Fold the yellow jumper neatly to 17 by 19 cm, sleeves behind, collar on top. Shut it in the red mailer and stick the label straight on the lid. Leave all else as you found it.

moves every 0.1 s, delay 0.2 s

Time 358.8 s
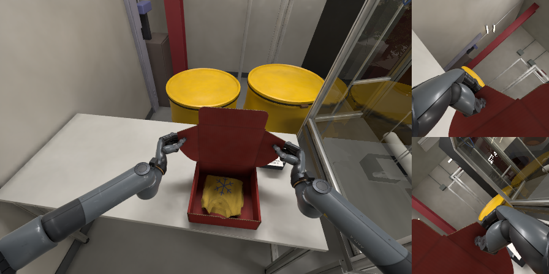C546 R564628363436506576576497564000t517539622i524555624m506556623r487556621e607602233 L475628375581506558558503419000t517459621i524444624m506443624r486441621e393602265 E507546

R498500495499506500500 L501500495500495501500
R497500495499506500500 L502500495500495500500
R496500496499505500500 L503500495499495500500
R495500496500505500500 L504500495499495500500
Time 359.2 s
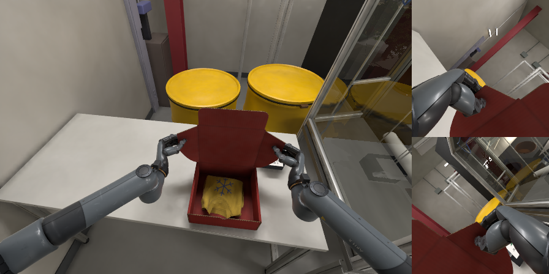C546 R563628362443507582582498558000t517539622i524555624m506556623r487557621e607603232 L475628373577507564564503423000t517459621i524444624m506443624r486441621e394604264 E507546

R494500496500505500500 L504500495499495500500
R494499497499505500500 L505500495499495500500
R493499497499505501500t503516494m500495498r500494497 L506500496499495500500
R492499497499505501500 L507500496499496499500
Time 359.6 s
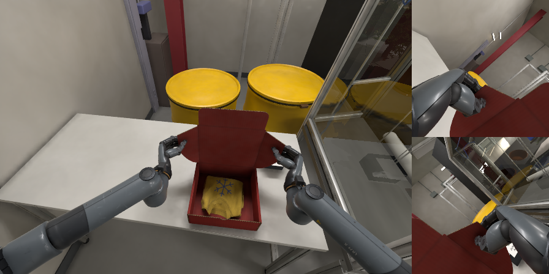C546 R562628360449507586586498551000t517540622i524555624m506556623r487557621e605605231 L476628371571508569570502428000t517458621i524444624m506443624r486440621e395606263 E507546

R492500498499505501500 L508500496500496499500
R491500498499505501500t503516494i499490496m500494497 L508500496500496499500
R491500498500504501500 L508500496499496500500t503486494i499512495m500506497
R491500499500503501500 L509500497499496500500
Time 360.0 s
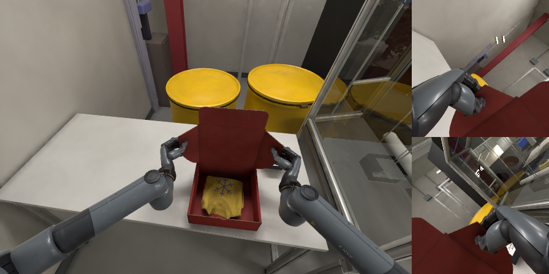C546 R560628359456508589590499544000t517541622i524555624m506556623r487557621e602607231 L477628370567508574574502433000t517457621i524443624m506442624r486441621e398609262 E507546

R491500499499502501500 L509501498499498499500
R491500499499501501500i499489496m500494498r500496498 L509501498
R492501500 L509501498499500499500
R493501500499500501500 L510501498499501499500
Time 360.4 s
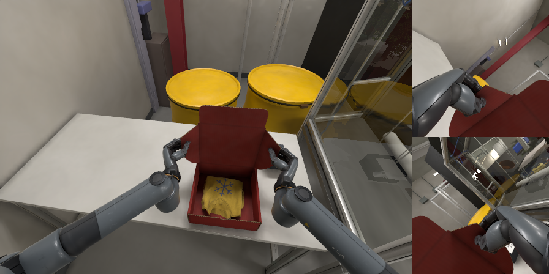C546 R558628358460508591591500541000t517541622i524555624m506555623r487555620e600609231 L479628369563509577577501436000t518457621i524443624m506443624r486442621e401610262 E507546

R494501501r500498500 L509501499499501499500
hold
R497501501500499501500
hold
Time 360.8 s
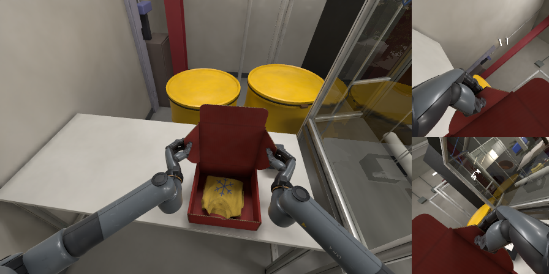C546 R556628358460509591592501540000t517541622i524555624m506555623r487555620e599610232 L481628368563509577577500437000t518457621i524444624m506443623r486442621e402611262 E507546

hold
Lt501486495r500500501
R497501500t502515494i499490496 L505501499t501487495i499511496
R496502499 L506501497t501488495m500505498
R494502498499500501500t502513495i499491497 L507501496499500499500t501489495i499510496m500504498r500502499
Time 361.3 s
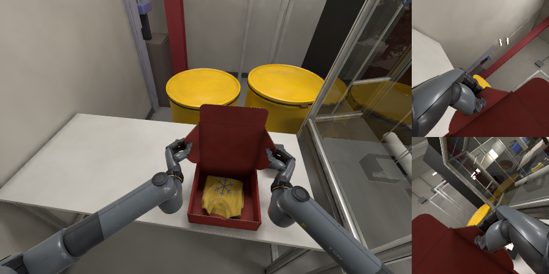C546 R556628358460509591592501540000t517540622i524555624m506555623r487555620e599610232 L481628368563509577577500437000t518458621i524444624m506443623r486442621e402611262 E507546

R493502498 L507501496499499499500t501489496
R493502498500500501500i499492497 L507501496499499499500
R493502498500501501500m500496498 L507501496r500501500
R492502498499501501500 L506502496499499500500i499509497m500504499
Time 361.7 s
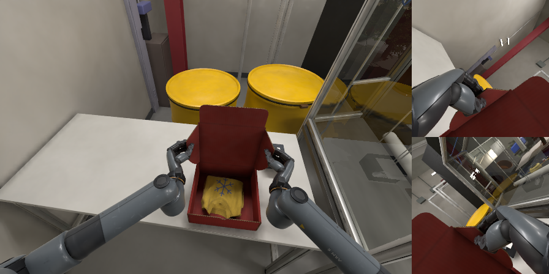C546 R555628357461509592592502539000t517540622i524555624m506555623r487555620e598611231 L483628366562509578578498438000t518459622i524444623m506443623r486443621e403612261 E507546

R492502498499501501500 L506502497t501488495
R493502498 L507502496500499499500
R493502498500500501500 L507502496500499499500
R493502498500500501500 L507502496499499499500
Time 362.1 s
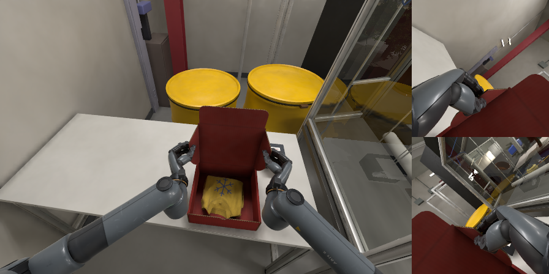C546 R553628356463509593593503537000t517539623i524554624m506555623r487555620e596612231 L484628364560509579580498440000t518459622i524444624m506443624r486442621e405614260 E507546

R493502498499501501500 L506502496
R493502498 L506502496499500499500
R492503498499500501500 L506502496499499499500
R491503498500500501500 L507502496
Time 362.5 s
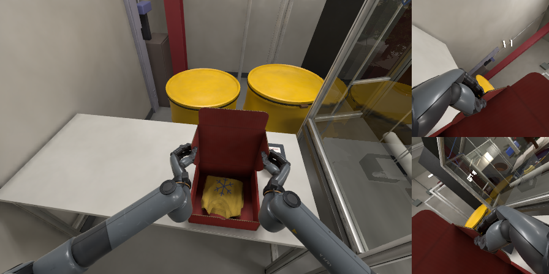C546 R551629354465509593594503535000t517539623i524555624m506556623r487555620e594613230 L486629362559509581581497441000t518459622i524444624m506443624r486442621e406615259 E507546

R491503497500500501500 L507502496500500499500
R491503498499500501500 L507502496500500499500
R491503498 L507502496499500499500
R490503498499499502500 L508503496
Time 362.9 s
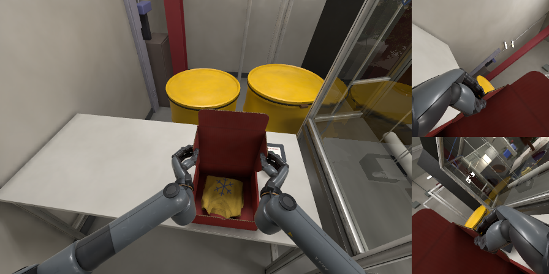C546 R550629353468508594595504532000t517540623i524555624m506557623r487556621e592615229 L487629360556508582583496444001t517460622i524444624m506442624r486442622e409617258 E507546

R490503498 L509503495499501499500
R490504498499499501500t502513495m500492497 L509503495499500499500
R489504498499499501500 L508503496
R489504498499499502500 L508504496499501498500
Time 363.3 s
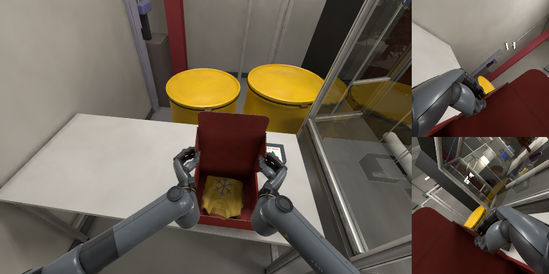C546 R549630352470508595595504530001t517540622i524556624m506558624r487556621e590616229 L488630359554509584584496446002t517460622i524443624m506440625r486442622e411618257 E507546

R488504498 L509504496499501498500
R488504498 L509504496499501499500m500508496r500501500
R488505499499498501500e499500502 L509504497
R488505499 L510504497499502499500
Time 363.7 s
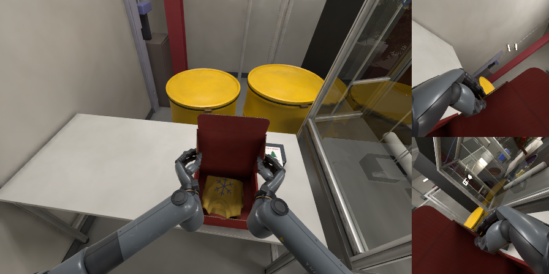C546 R547630350472508596596505527002t516539622i524557625m506559625r487557621e588617228 L490631357552508585585495448004t516461622i525442624m506439625r486442622e413619255 E507546

R488505499498498501500 L510504496498502499500
R489506498t503513496m500489495r500497499 L509505495498502500500
R490506497498497501500 L508505495499502500500
L507505497
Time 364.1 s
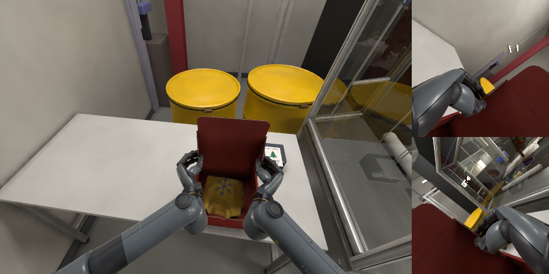C546 R546631349475508597597505524004t516539622i525558625m506560625r487557621e587618228 L491632355550508586587495450005t516461622i525440625m506438625r486441622e415620254 E507546

R492504501 Lt504486495m500511496
hold
R493504502499497502500
hold
hold
